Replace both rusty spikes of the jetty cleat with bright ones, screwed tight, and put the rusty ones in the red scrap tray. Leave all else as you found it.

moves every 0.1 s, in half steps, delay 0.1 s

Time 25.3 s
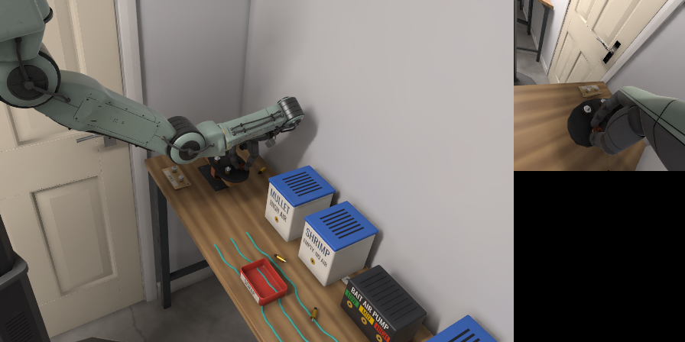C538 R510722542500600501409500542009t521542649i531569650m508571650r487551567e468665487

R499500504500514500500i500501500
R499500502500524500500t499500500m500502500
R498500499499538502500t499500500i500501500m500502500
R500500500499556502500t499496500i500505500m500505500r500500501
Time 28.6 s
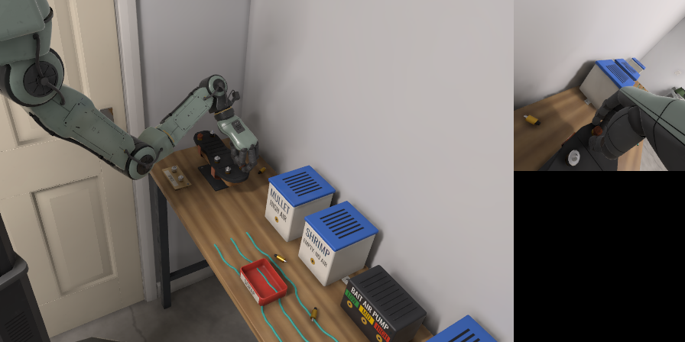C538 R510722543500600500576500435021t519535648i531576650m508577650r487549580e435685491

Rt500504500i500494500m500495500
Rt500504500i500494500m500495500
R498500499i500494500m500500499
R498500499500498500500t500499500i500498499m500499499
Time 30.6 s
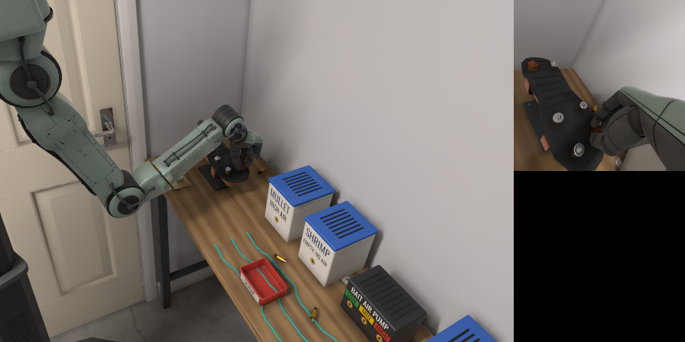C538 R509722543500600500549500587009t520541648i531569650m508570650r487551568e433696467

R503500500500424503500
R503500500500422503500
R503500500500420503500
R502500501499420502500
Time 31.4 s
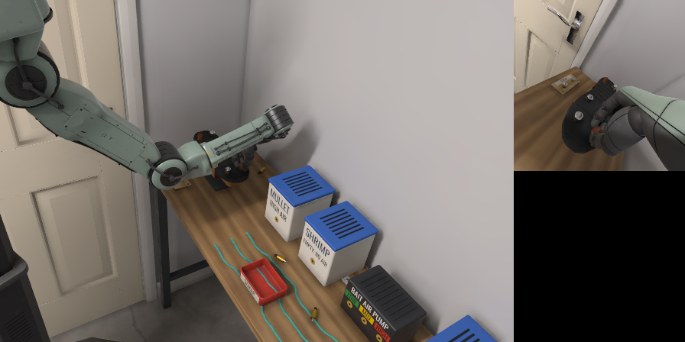C538 R510722543501600501436500577009t521541648i531569650m508570650r486552567e459679477

R502500501499434502500
R500500503497450500500
R500498503497470500500
hold
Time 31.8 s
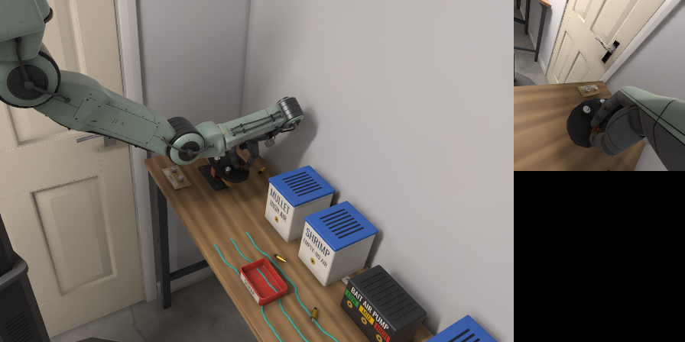C538 R510722543500600501409500541009t521541648i531569650m508570650r486552567e468665487

hold
Rt497511497i499494498m500496498
R502500501498502499500t499505498i499497499m500498499
R502500501498506499500t500499500i500501500m499500500
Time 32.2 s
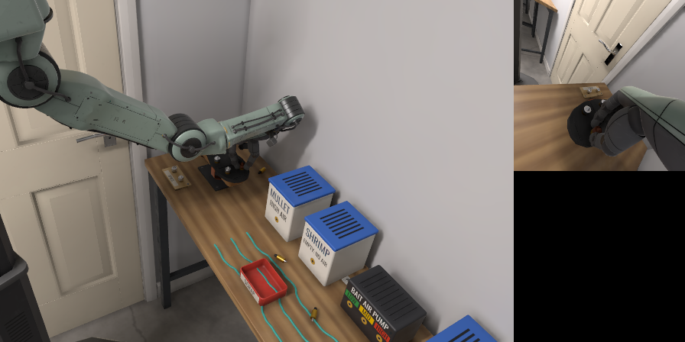C538 R510722543500600500408500539009t521541648i531569650m508570650r486552567e469663488

R500500500500514500500m500501500
R500500500500526500500t500499500
R500500500499538502500t500499500i500501500m501501500
R500500500499554502500t500498500i500502500m500502500
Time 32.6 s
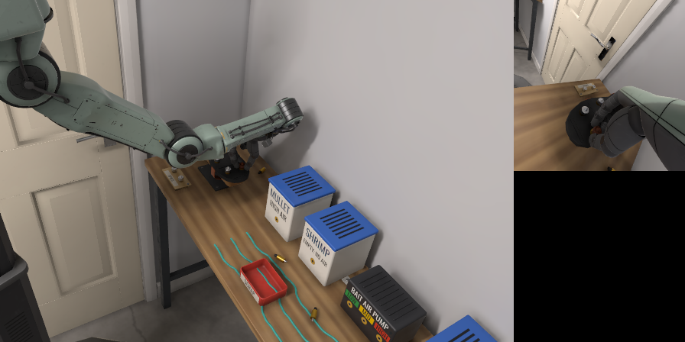C538 R510722543500600500415500552013t521539648i531571650m508571650r486552567e467667486

R500500500500570500500t500496500i500505500m500504500
R498502499500576500500
R497502498500578500500t500499500r500500501
R497500498500580500500i500502500m500502500r500498505
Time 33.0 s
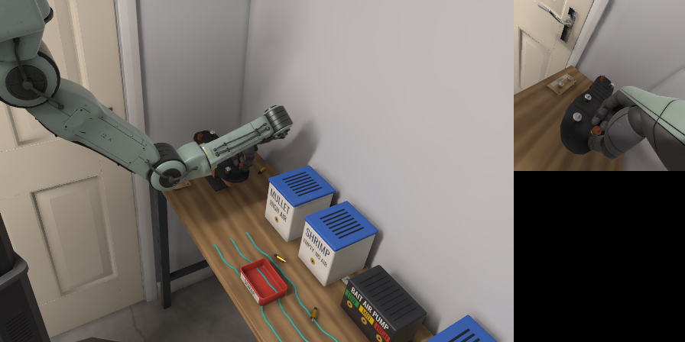C538 R510722543500600500453500588021t521535648i531575650m508575650r486552567e458679477

R498500499500580500500t499500500r501497508
R497502500500578500500r501497508
R497502500500576497500r501499507
R499500502500574497500
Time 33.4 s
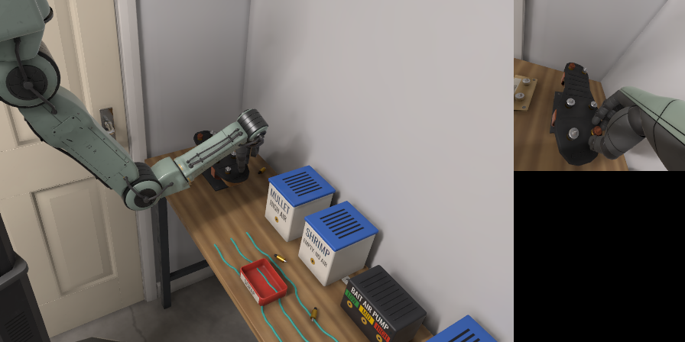C538 R510722543499600500513500599022t520536648i531577650m508576650r487548576e444691469

R499500502500572500500r500500503
R499502502500570500500
R499502502498568499500
R499502502498568499500
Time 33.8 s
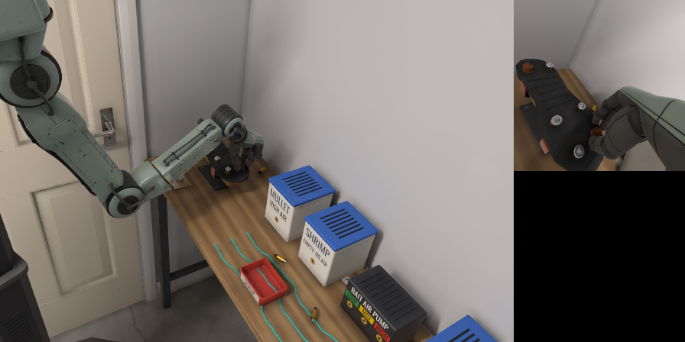C538 R510722543499600501564500577022t520536648i531577650m508577650r487548579e432696467

R499502502498570499500
R499502502498570499500
R499500502497570500500
R500500503497572500500
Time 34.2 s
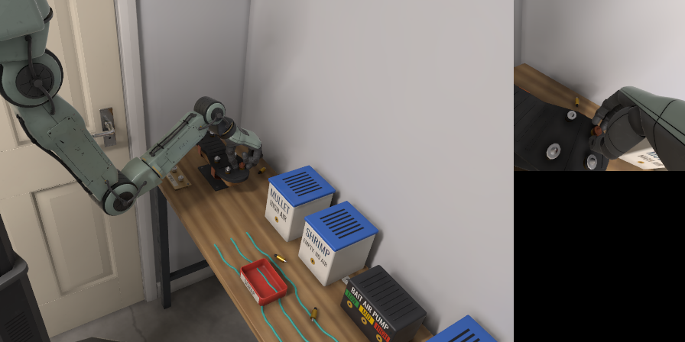C538 R509722543500600501594500533022t520536648i531577650m508577650r487548579e427697469

R500502503497574500500
R499502502497578500500
R499502502497580500500
R500500503497578500500
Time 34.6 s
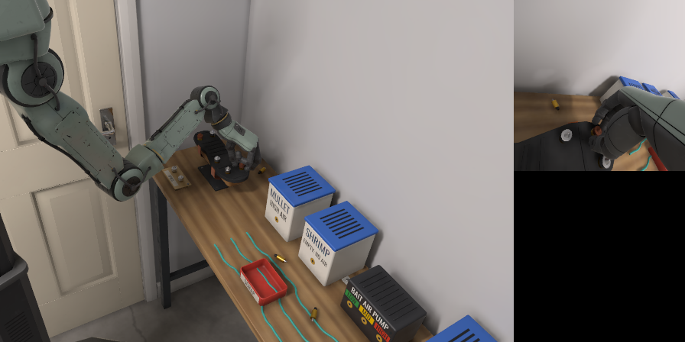C538 R509722543500600501597500475022t520536648i531577650m508577650r487548579e429693479

R500498503497562500500
R500498500497544500500
R498500499498526503500
R499500502499512502500
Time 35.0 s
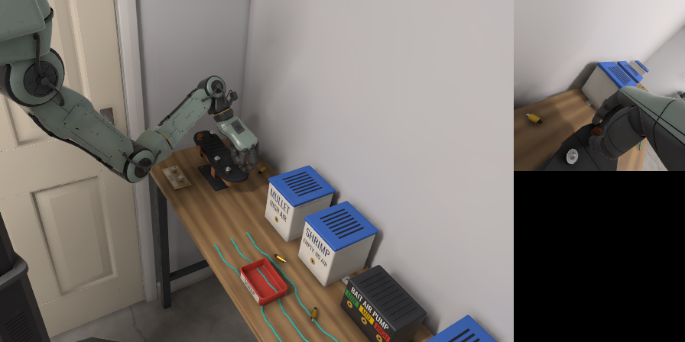C538 R510722543501600501579500439022t520536648i531577650m508577650r487548579e434686490

hold
R500500500499502502500
hold
R500500500500500500500
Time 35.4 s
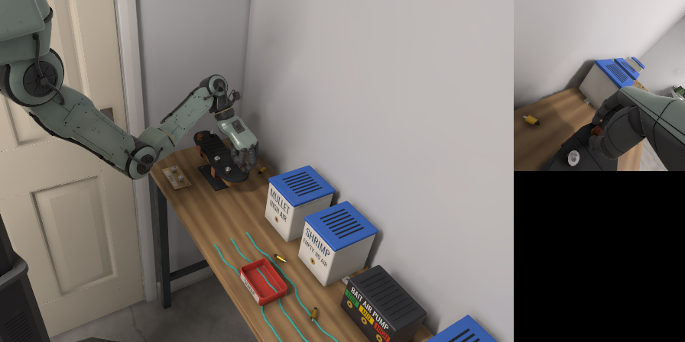C538 R510722543500600500575500434022t520536648i531577650m508577650r487548579e435685492

Ri499498500m500499500
Rt500503500i499494500m500495500
Rt500504500
Ri500494500m500495500
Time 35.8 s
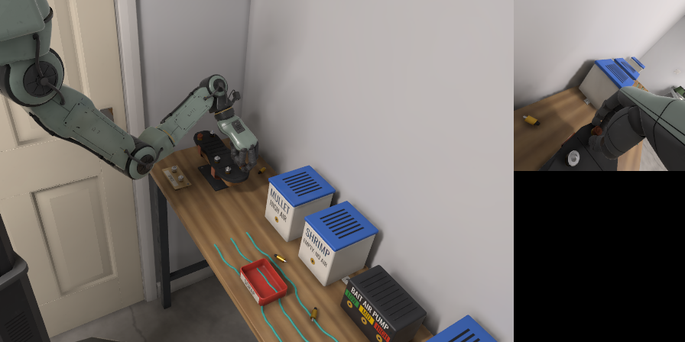C538 R510722543500600500576500435018t520537648i530573650m508574650r487548579e435685492

R500500500500498500500t499503501i500494500m500495500
Rt499503500i500499499m500500499
Rt500499500i500497499m500499499
R499500502500498500500t501505498i499496498m500497498r500500499
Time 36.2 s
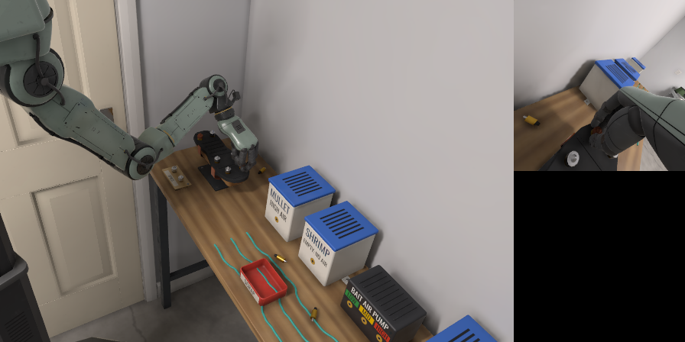C538 R510722543500600500576500435012t519540649i531570650m508572650r487548579e435685491

R500500500500494500500t501509497i499492498m500493498r500500497
R498498499500482500500t501512496i499492497m500492497r500500496
R498498499500468500500
R498498499500448500500t500512497i498493498r500500496
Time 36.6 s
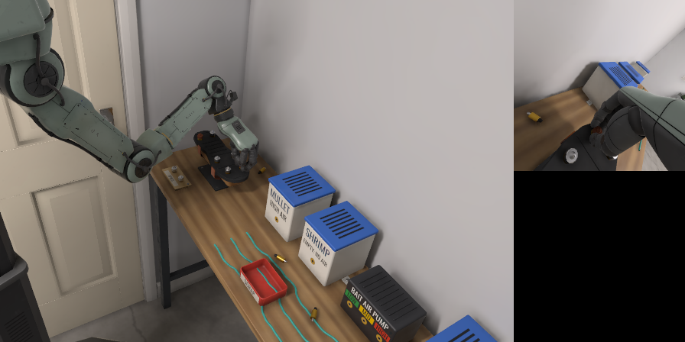C538 R510722543500600500582500443009t520541648i531568650m509570650r487548576e434686490

R498498499500430500500i498493498
R498498499500422500500r500500497
R498500499503422500500t500512496m499493497r500501497
R500500497503424500500
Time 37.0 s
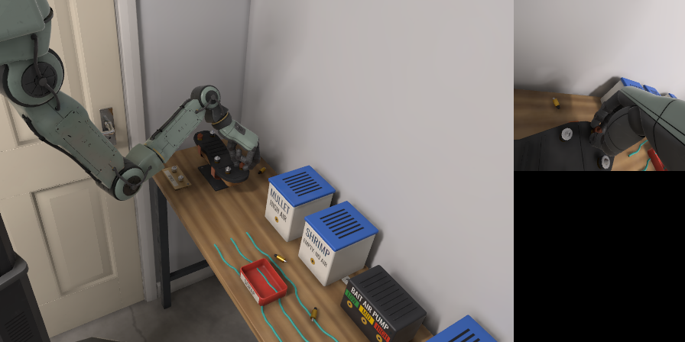C538 R510722543500600499600500493009t520541648i531569650m509570650r487548573e429693479

R500498497501428498500r500501497
R501500498500430500500
R501500498502432501500r500501498
R500498497502434501500
